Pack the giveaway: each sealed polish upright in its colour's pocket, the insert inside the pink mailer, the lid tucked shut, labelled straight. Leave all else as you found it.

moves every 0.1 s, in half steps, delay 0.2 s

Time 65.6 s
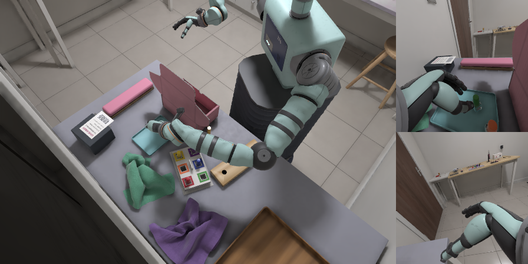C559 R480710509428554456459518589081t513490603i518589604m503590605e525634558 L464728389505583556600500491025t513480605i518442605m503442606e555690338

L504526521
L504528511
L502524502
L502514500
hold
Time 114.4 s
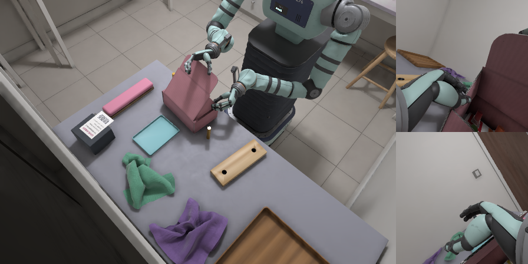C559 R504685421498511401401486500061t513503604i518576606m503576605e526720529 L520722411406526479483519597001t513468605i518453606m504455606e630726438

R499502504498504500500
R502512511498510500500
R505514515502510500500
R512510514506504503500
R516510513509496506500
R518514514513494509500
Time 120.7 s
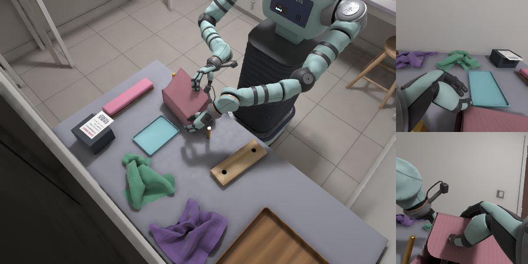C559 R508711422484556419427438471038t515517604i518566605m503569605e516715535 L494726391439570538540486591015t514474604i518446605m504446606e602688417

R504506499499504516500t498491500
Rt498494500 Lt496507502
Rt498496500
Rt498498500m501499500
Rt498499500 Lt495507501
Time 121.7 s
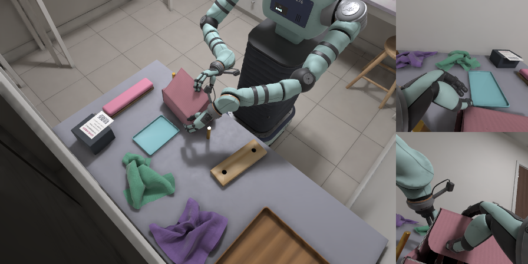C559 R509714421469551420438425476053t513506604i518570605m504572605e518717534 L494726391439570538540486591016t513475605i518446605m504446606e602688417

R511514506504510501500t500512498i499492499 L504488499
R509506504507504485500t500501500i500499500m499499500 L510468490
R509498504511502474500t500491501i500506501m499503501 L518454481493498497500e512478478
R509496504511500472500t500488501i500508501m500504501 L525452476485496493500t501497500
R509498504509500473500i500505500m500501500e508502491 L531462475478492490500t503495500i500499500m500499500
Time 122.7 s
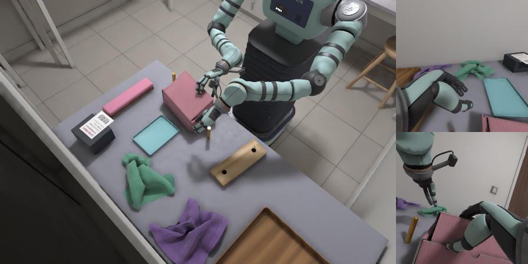C559 R513719424476569432420446474058t513505605i518574606m504577605e528722530 L503715382444581516532503595019t512477605i518445605m504445606e609684409

R505528505m499498500 L533488478468488486500t501500500i500499500
R503528505 L533488478468490486500
R503526505m499497500 L533486478468490486500t500501500m500499500
R502520502 L533486478468488486500e505496495
R502514502e493496503 L533488478468488486500e505496497
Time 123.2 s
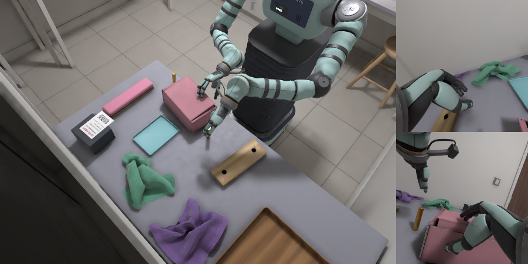C559 R515726425481573434416453473063t513502605i518577606m504578605e531724532 L512713374456588485525528593019t513476605i518445605m504445606e612684407

Rm499497500e494496501 L533488478468490488500e504500499
Rm499496500 L533488478468490488500i500499500e504502499
Rm499495500 L531490477468488486500e502504500
L531490477470488486500t500501500m500499500e500504500
Rm499494500 L528490479472490489500e502504500
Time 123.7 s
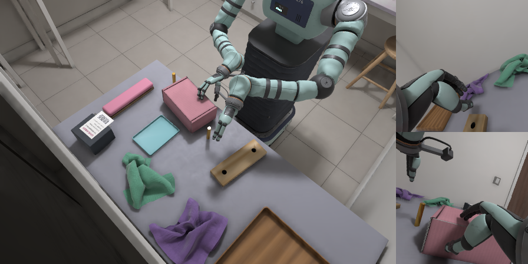C559 R516729425480572434416453473063t513502605i518577606m504579605e531725533 L522709366471583452521554581021t512477605i518444605m503444606e615684406

L521492486479492492500
Rm498493500 L511494494491496496500
hold
hold
Rm499492500
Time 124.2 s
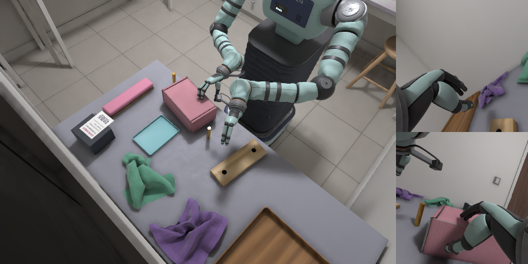C559 R515729425480572434416453473063t513502605i518577606m504579605e531725533 L528708361481575436520567572022t512478605i518443605m503443606e616685406

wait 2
Rm499491500 L499498504
hold
Rm498491500 L500498502
hold
Rm498490500
R500498502m499494500
R500478502t500504500i500499500m500497500
R497458504500500498500t500509500i500495500m500497500
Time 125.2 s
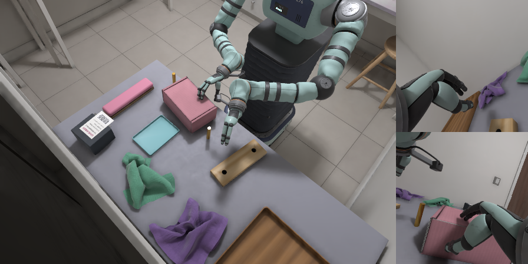C559 R515729425480572434416452473063t513502605i518577606m503578605e531724533 L527708361481575436520567572022t512478605i518443605m503443606e615685406

R487452506499498494500t501515500i500491500m500497500
R476458508498496489500i500492500m500496500
R470470510498494487500t500497500i500499500m500497500e468484508
R467482512498494487500t499495500i500500499m500498500e465484514
R465486512498496489500m500497500e471486515
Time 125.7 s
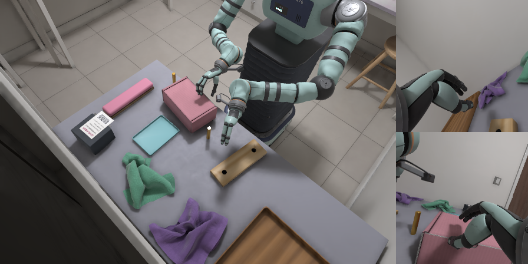C559 R513720426485573433415456472043t514515605i518569606m503572605e529723532 L527708361481575436520567572022t512478605i518443605m503443606e615685406

R465488512498496489500t500501500i500498500e473486515
R468488510498494487500m500499500e473484515
R467488512498494487500t500507499i500495500m500498499e473484515
R467488512498496489500t500504500m500495500e473482515
R467488512498496487500t500503500m500497500
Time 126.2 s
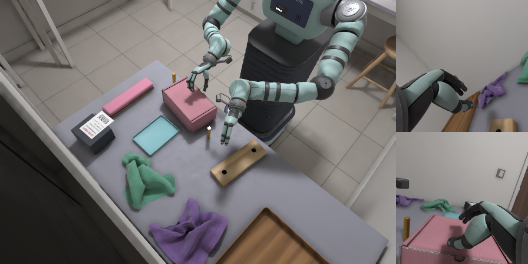C559 R503717429498573432411467467044t513512605i518568605m503569605e519718537 L527708361481575436520567572022t512478605i518443605m503443606e616685406

R468488510498496487500
R470488510498494489500t500504500i500496500m500495500
R470488510498494489500t500505500
R467488512498496487500t500505500i500496500m500495500
R467488512498496487500t500505500i500496500m500495500
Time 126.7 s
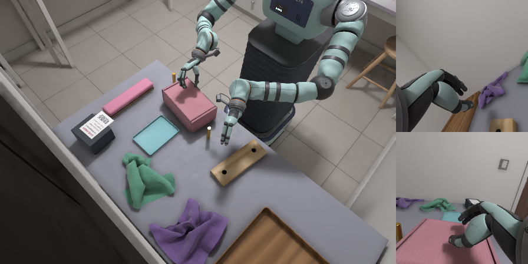C559 R495715431508572431410476464035t513516605i518563605m503565605e513714541 L527708361481575436520567572022t512478605i518443605m503443606e615685406

R468488510498494487500t500505500i500496500m500495500
R468488510498494487500t500505500i500496500m500495500
R470488510500496490500t500505500i500496500m500495500
R470488510500496490500t500504500i500496500m500495500
R468488510498494487500t499505500i500496500m500495500
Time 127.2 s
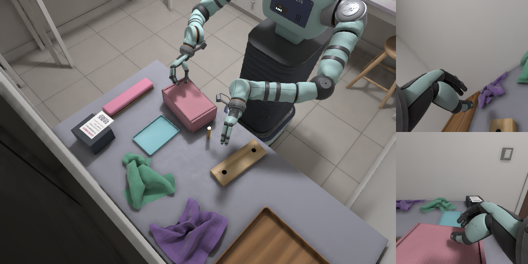C559 R485712434520569430410486460020t513524605i518557605m503556605e507709544 L527708361481575436520567572022t512478605i518443605m503443606e616685406

R470488510498494487500i500496500m500495500
R470488510498496489500t500506500i500496500m500495500
R467488512498496489500t500506500i500496500m500495500
R471488511498494489500t500506500i500496500m500495500
R482490507499496494500t500505499i500496500m500495499
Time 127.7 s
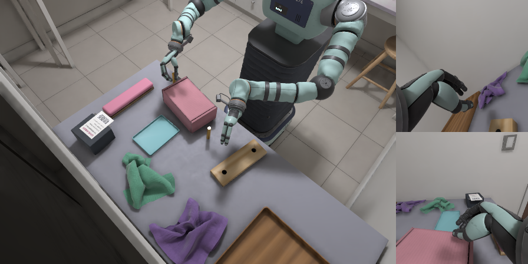C559 R477710436531565431410496456007t513530605i518551605m503549605e502702547 L527708361481575436520567572022t512478605i518443605m503443606e616685406

R495496503500500498500i500495500
Ri500495500m500498500
Rt500502499i500499499m500499500
Rt500505499i500498499
hold
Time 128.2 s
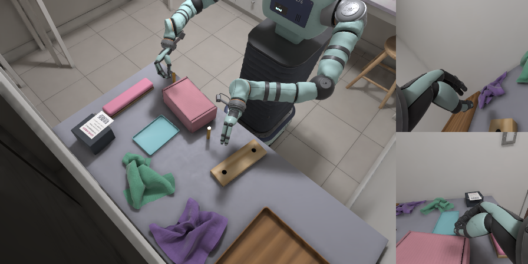C559 R472709438536563431411500454000t513536605i518545606m503543605e500699548 L527708361481575436520567572022t512478605i518443605m503443606e616685406

Rm500499499 B503498496
B511493485
B522486471
Rm500498500 B533479456
B542473445
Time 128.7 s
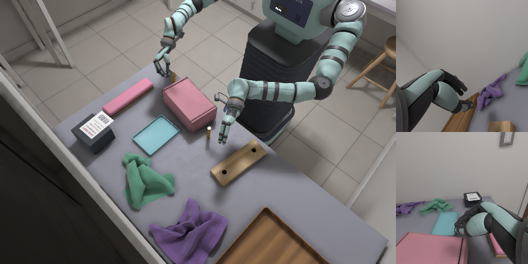C559 R470708440534563431411500455000t513537605i518545606m503543605e498699549 L523707363480574436521567571022t512478605i518443605m503443606e611685405

L491500502498500498500 B548469437
L499496504 B550467433
B549467434
L509490506 B546469438
R507492503 B539474447
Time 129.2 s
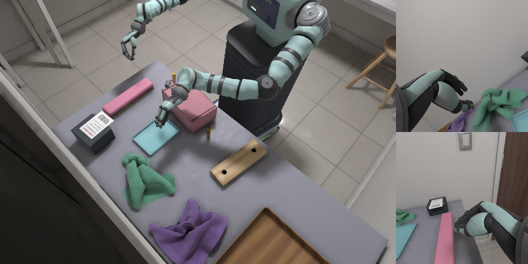C559 R427709468519563425403500475000t513537605i518545606m503542606e479699570 L463709381468575442537566565022t512478605i518443605m503443606e559685405

B531480458
B521487472
B509494487
hold
hold
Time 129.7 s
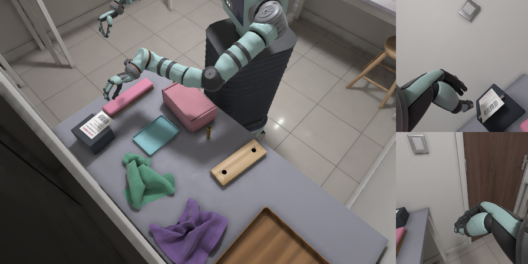C559 R396709502505563422400500494000t513537605i518545606m503542606e467699591 L415708410458575448548567557022t512478605i518443605m503443606e515685414

hold
hold
hold
hold
hold
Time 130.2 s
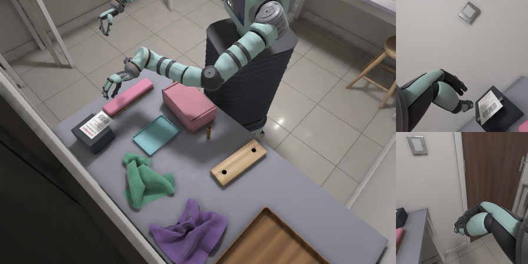C559 R398709501505563423400500494000t513537605i518545606m503542606e467699591 L417708409457574449548567557022t512478605i518443605m503443606e515685414

hold
hold
hold
hold
hold
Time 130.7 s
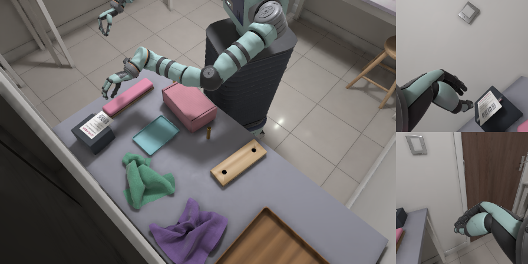C559 R397709501505563423400500494000t513537605i518545606m503542606e467699591 L417708409457574449548567557022t512478605i518443605m503443606e515685414

hold
hold
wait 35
L503518496498500502500
L501540494495500505500t500499500i500501500m500501500
L498554491493498507500
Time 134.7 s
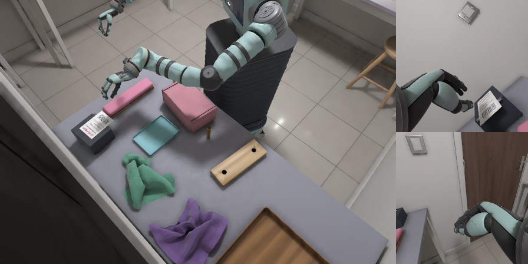C559 R397709501505563423400500494000t513537605i518545606m503542606e467699591 L416708409457574449548567557022t512478605i518443605m503443606e515685414

L498562489493498507500
L496560487493500507500i500501500
L493552482495500505500e486512530
L490536480497500504500e482502531
L486516479498500502500e480496529
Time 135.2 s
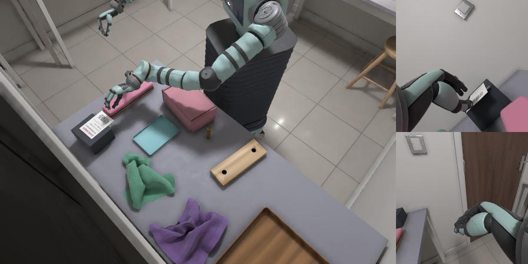C559 R397709501505563423400500494000t513537605i518545606m503542606e467699591 L415725406454568443543573553020t512477605i518445605m503444606e514692421

L484504477e479492525
L486500477
L492496486
hold
L504496501
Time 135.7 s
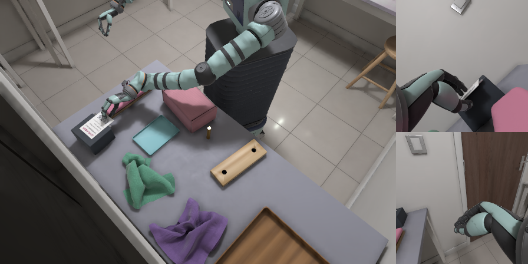C559 R397709501505563423400500494000t513537605i518545606m503542606e467699591 L410729400453567442543574552020t512477605i518445605m503444606e510690425

Lt500495500i500503500m500504500
Lt500493500i500505500m500506500
Lt500493500i500506500m500507500
Lt500493499i500506499m500507499
Lt500493499i500506499m500507499
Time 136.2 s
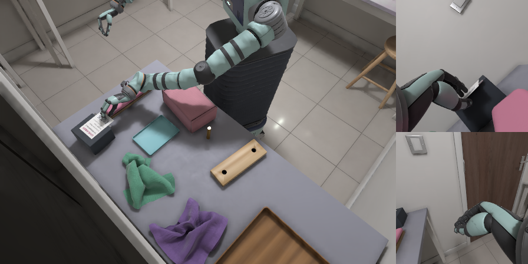C559 R397709501505563423400500494000t513537605i518545606m503542606e467699591 L410729400453567442543574552012t512473605i518448606m503449606e510690426

Li500505500m500502499
Lt500500499m500501499
Lt501496498i500501499m500504498
Lt501491497i499503498
Lt501486495i499506497m500505498
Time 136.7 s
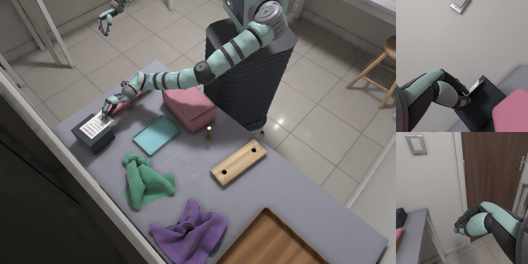C559 R397709501505563423400500494000t513537605i518545606m503542606e467699591 L410729400453567442543574552004t512469605i518454606m503452606e510690426

hold
Lm501506497
Lt501490496m501507497
Lt501490497i500507497
hold
L502500498502500500500
